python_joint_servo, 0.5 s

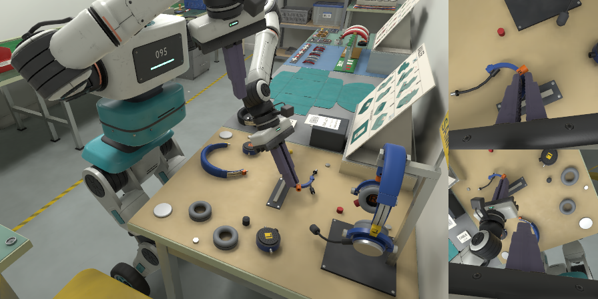R joints 114 33 -77 83 -65 103 -88, 467 -117 342, 5 25 -97, -54 -81 -24, 0. L joints 109 7 -124 92 -107 50 85, 576 -7 60, 52 -10 -85, -18 -98 1, 7. Torso joints 288. Base. Camera 746 -636 592, -43 71 -56, 86 52 -1
right.servo_j([1.998, 0.571, -1.351, 1.445, -1.137, 1.805, -1.534])
right.gripper.move(0.000)
left.servo_j([1.907, 0.130, -2.165, 1.605, -1.865, 0.874, 1.485])
left.gripper.move(0.007)
torso.move(0.288)
base.move(0.000, 0.000, 0.000)

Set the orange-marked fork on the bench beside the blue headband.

right.servo_j([1.999, 0.570, -1.351, 1.443, -1.137, 1.806, -1.534])
left.servo_j([1.967, -0.047, -2.089, 1.838, -1.933, 1.013, 1.832])
left.gripper.move(0.000)
